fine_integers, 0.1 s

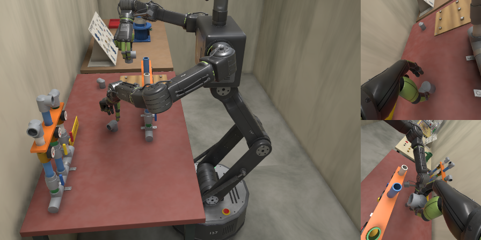R 423 -18 1136, 1 1 -100, 20 98 1, 29, tips 15 26 124, 24 70 125, 6 70 125, -10 43 56, -22 42 51. L 510 59 862, -1 0 -100, -53 85 0, 53, tips 15 -13 124, 23 -81 125, 6 -81 125, -10 -40 67, -21 -39 60. Base. Camera 331 1327 1702, -9 -82 -57, -100 10 2
42345,-1778,113637,3187,31197,196,2926,1544,2611,12406,2365,7045,12536,642,7029,12489,-1010,4318,5590,-2190,4178,5088,50963,5944,86225,8622,-30070,9,5262,1479,-1310,12446,2350,-8064,12550,605,-8080,12512,-990,-4023,6650,-2143,-3900,6001,0,0,0

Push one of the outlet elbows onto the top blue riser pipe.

38697,-804,116906,3923,31124,195,1447,1644,4660,11806,2241,5993,12320,633,5990,12147,-1060,4298,5553,-2149,4174,5085,51004,6007,86278,8627,-30080,13,5288,1502,-1302,12451,2348,-8082,12551,602,-8097,12516,-993,-4027,6675,-2118,-3924,5933,-15,0,-1
